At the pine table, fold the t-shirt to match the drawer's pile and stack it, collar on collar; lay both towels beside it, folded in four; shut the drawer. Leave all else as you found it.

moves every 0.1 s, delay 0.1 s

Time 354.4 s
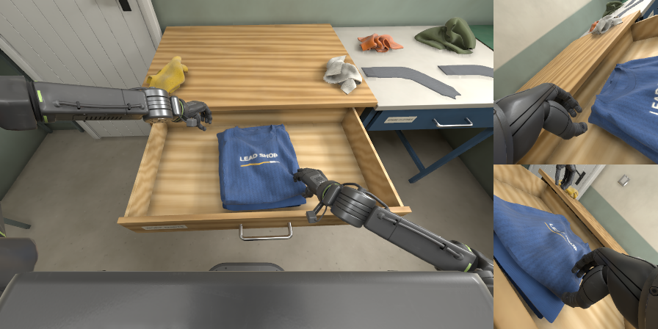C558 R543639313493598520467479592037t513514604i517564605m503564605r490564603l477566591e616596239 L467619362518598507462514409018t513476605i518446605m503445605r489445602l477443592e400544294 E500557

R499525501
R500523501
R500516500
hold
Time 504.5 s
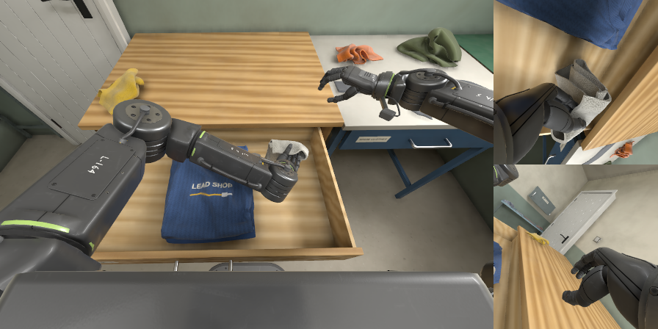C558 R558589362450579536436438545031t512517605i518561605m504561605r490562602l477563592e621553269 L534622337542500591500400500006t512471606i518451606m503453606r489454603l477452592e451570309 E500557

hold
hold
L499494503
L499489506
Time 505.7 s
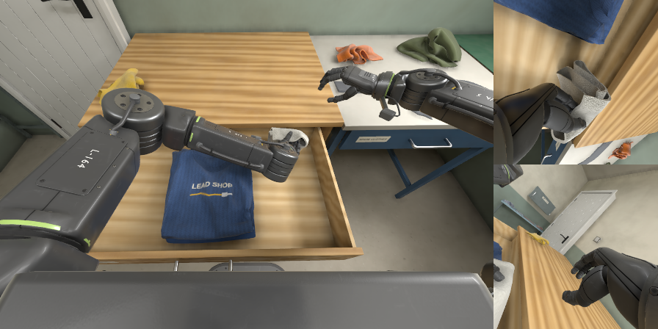C558 R558589362450579536436438545031t512517605i518561605m504561605r490562602l477563592e621553269 L534617346543504590502400503006t513471606i518451606m503453606r489454603l477452592e450565310 E500557

L500504513496501501500t501492497
L499506508496501501500
L499508502497500501500t501492497
L499510497497500502500t502490497
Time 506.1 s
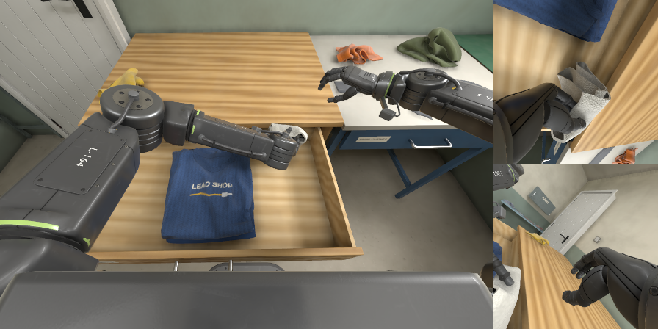C558 R558589362450579536436438545031t512517605i518561605m504561605r490562602l477563592e621553269 L535618351544509589504400508006t512470605i518450606m503453606r489454603l477452592e450564310 E500557

L500512490497501502500
L500513485
L499513480497501501500
L499513477497501501500
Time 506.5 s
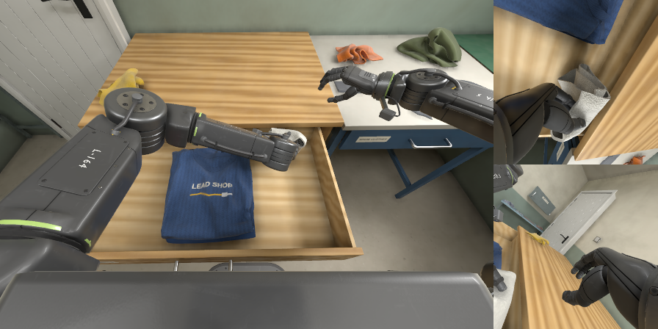C558 R558589362450579536436438545031t512517605i518561605m504561605r490562602l477563592e621553269 L535622349544513589506401511006t513470605i518450607m503453606r489454603l477452592e451565310 E500557

L499513475497501501500
L500513474497501502500
L500513474497501502500
L500513474496501502500
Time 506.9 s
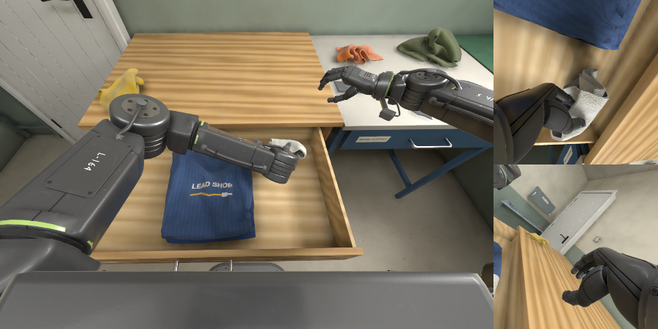C558 R558588362450579536436438545031t512517605i518561605m504561605r490562602l477563592e621553269 L535627341545517588508401515006t513469605i518450607m503453606r489454603l477452592e451568309 E500557

L500513474496501502500
L500513474496501502500
L500513474496501502500
L500514474495501502500
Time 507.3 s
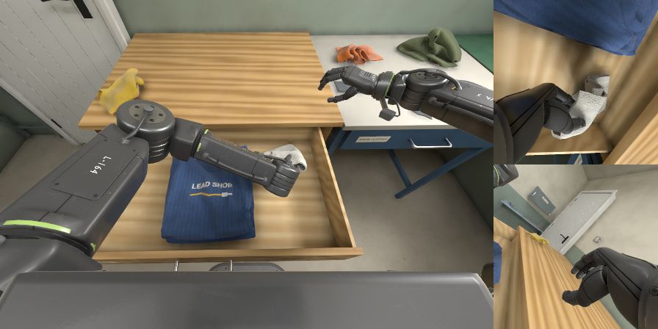C558 R558589362450579536436438545031t512517605i518561605m504561605r490562602l477563592e621553269 L535631333546521586510402519006t513469605i518449607m503452606r489454603l477452592e453571308 E500557

L499514475495501502500
L499515474495501503500
L500515474495501503500
L500515474494501503500
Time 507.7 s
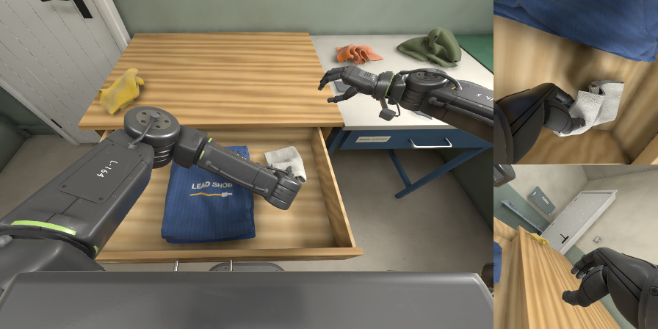C558 R558589362450579536436438545031t512517605i518561605m504561605r490562602l477563592e621553269 L535637325546527585513404524005t513469605i518449607m503452606r489454603l477452592e454574307 E500557

L500515475494501503500e505513495
L500515475493502504500e504515494
L500515475492502504500e502518493
L500514476492502504500e501522491
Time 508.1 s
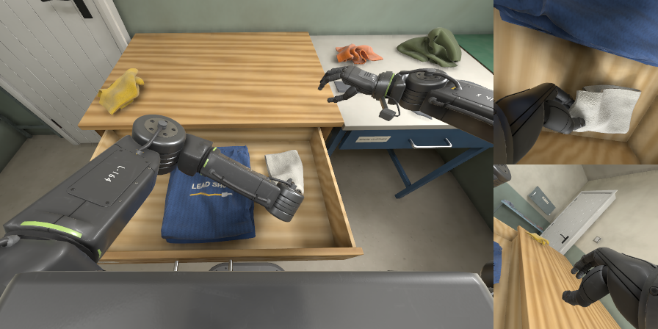C558 R558589362450579536436438545031t512517605i518561605m504561605r490562602l477563592e621553269 L535642317546535582517406530005t513469605i518449607m503452606r489454603l477452592e456578306 E500557

L500509482e499517493
Li500505499
hold
hold
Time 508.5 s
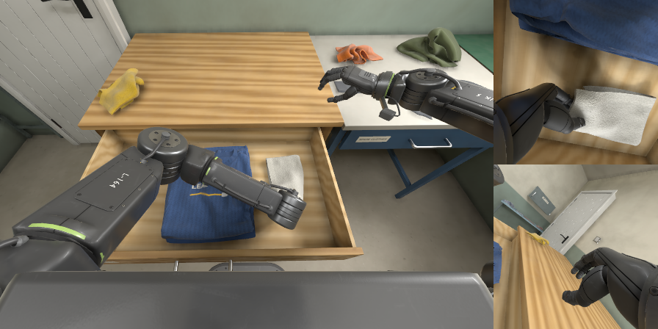C558 R558588362450579536436438545031t512517605i518561605m504561605r490562602l477563592e621553269 L535646310546542578521409536005t513468605i518448607m503452606r489454603l477452592e456583304 E500557

L499500499
Li499505499
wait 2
L500502498498500501500i500504499
L500504497496500503500
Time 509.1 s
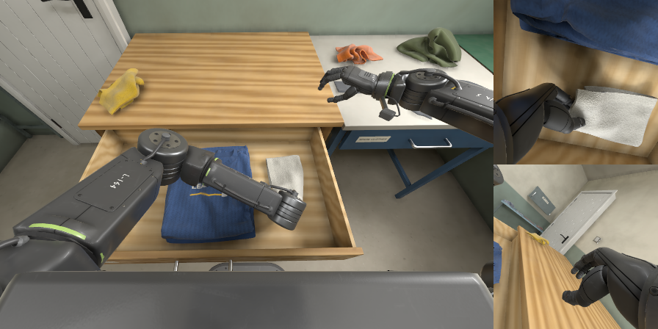C558 R558589362450579536436438545031t512517605i518561605m504561605r490562602l477563592e621553269 L535646310546542578521409536005t513468605i518448607m503452606r489454603l477452592e456584303 E500557

L500505496494500503500e503505497
L500506495494500503500e502507496
Le501508496
hold
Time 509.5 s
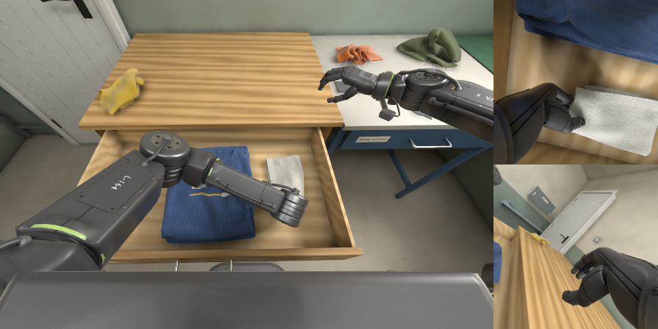C558 R558589362450579536436438545031t512517605i518561605m504561605r490562602l477563592e621553269 L536649309544548575524413542005t513468605i519448607m503452606r489454603l477452592e457585303 E500557

L500500499499500501500
hold
hold
hold
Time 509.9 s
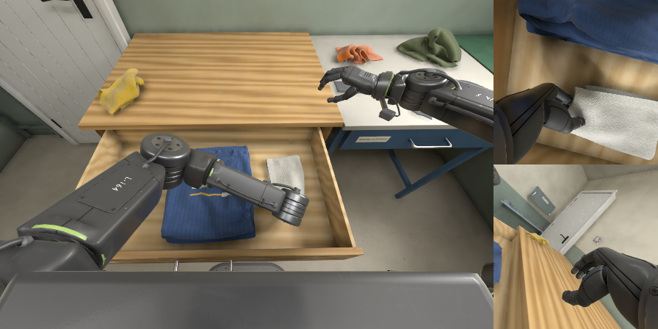C558 R558589362450579536436438545031t512517605i518561605m504561605r490562602l477563592e621553269 L536649309544550575525413543005t513467605i519448607m503452606r489454603l477452592e457586302 E500557

Lt499502500i499505498m500500499r500498500l500498500
Lt499508500i499498498m500494499r500493499l500494500
Lt499515499i499491497m500487498r500491499l499489500
Lt500515499i499491497l499490500
Lt500508500i500494499m500494500r500492500l500493500
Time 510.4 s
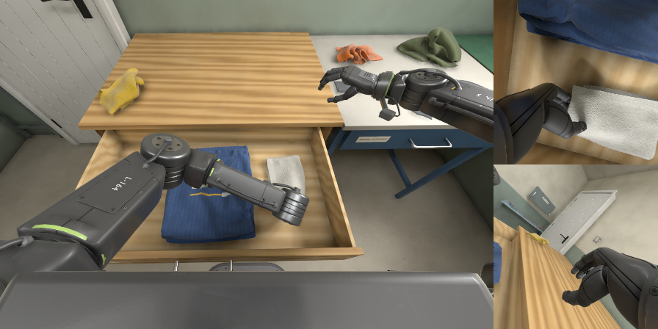C558 R558589362450579536436438545031t512517605i518561605m504561605r490562602l477563592e621553269 L536649309544550575525413543021t512477604i518444605m503444605r489447602l476444592e457586302 E500557

Lt500501501i500499501
hold
Lt500497500
Li500501500
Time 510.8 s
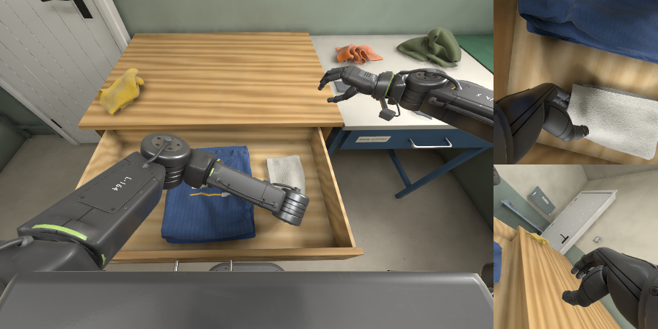C558 R558589362450579536436438545031t512517605i518561605m504561605r490562602l477563592e621553269 L536649309544550575525413543027t512481605i517441605m503441605r489441602l477440592e457586302 E500557

L499499499
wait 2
L499499498
L498499495499500500500
L497499491498500501500e499506497
L497499488496500502500e499508496
L496499486496500503500e500506497
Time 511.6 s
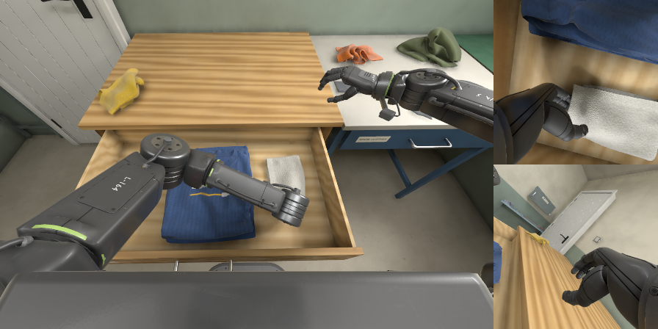C558 R558589362450579536436438545031t512517605i518561605m504561605r490562602l477563592e621553269 L535649307543551574526414544026t512480605i517441605m503441605r489441602l477440592e457586302 E500557

L497499486496500503500
L497499486496500502500
L496498485496500502500
L495497484495500502500
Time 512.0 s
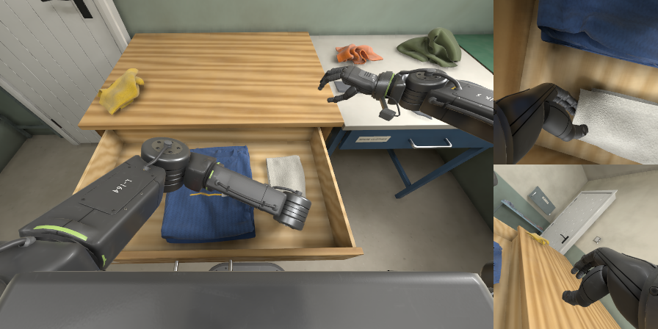C558 R558589362450579536436438545031t512517605i518561605m504561605r490562602l477563592e621553270 L534649303542556572528417548026t512480605i517441605m503441605r489441602l477440592e457588301 E500557

L495495483496500503500
L495495483496500503500
L495495483496500503500e505493503
L495495484495500502500e505490504
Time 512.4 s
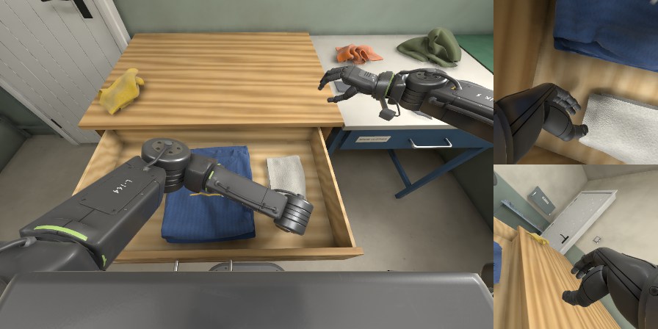C558 R558588362450579536436438545031t512517605i518561605m504561605r490562602l477563592e621553270 L533648298540560569531420552026t512480605i517441605m503441605r489441602l477440592e457588301 E500557

L496496488e504491504
hold
hold
hold
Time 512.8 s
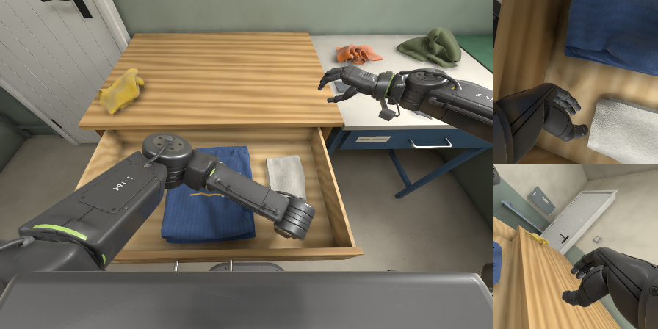C558 R558589362450579536436438545031t512517605i518561605m504561605r490562602l477563592e621553270 L532647294539564566532423555026t512480605i517441605m503441605r489441602l477440592e458585302 E500557

hold
L495485504504499498500t500505500i500495500m500495500r500495500l500494500e497488506
L492472508508499495500t500509500i500491500m500491500r500491500l500491500e494472513
L488462512509498493500i500492500e491457518
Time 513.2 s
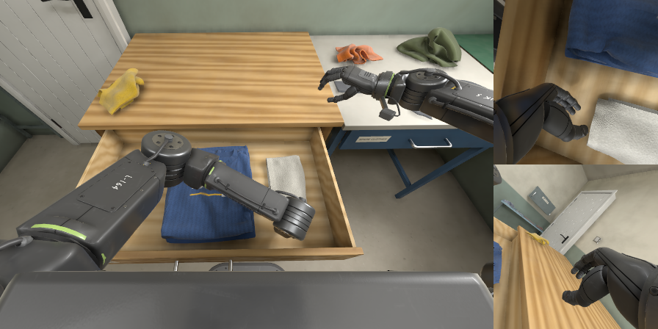C558 R558588362450579536436438545031t512517605i518561605m504561605r490562602l477563592e621553270 L531644294539562568531422554031t512482605i518439605m503438605r489438602l477437592e458584303 E500557

L487461513508497491500e489450518
L486464513505495490500m500499500e485452515
L486468513502493488500e480459511
L486472512499492487500e472472507
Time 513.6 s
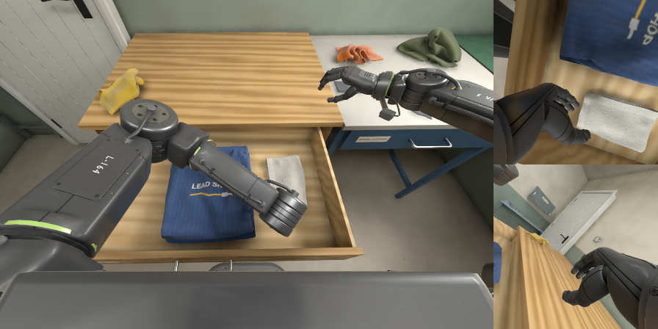C558 R558589362450579536436438545031t512517605i518561605m504561605r490562602l477563592e621553270 L527632299543552574520415548044t512489605i518432605m503432605r489432602l477431592e454570308 E500557

L486474513496491486500
L486476513494490485500
L485477513494489485500
L485478513494489485500
